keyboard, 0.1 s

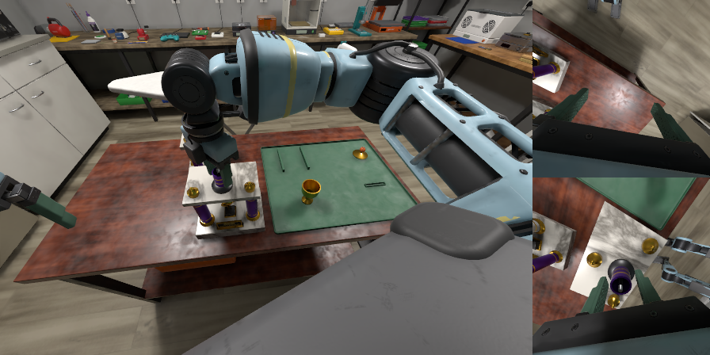R -110 314 278, 0 100 1, 75 1 -66, 47. L -387 271 113, 0 100 0, -90 0 -44, 110. Base. Head -26 49. Camera 517, 0 76 65, 100 0 0

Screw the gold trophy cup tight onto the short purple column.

R> d8 r12 w2 q1 z26
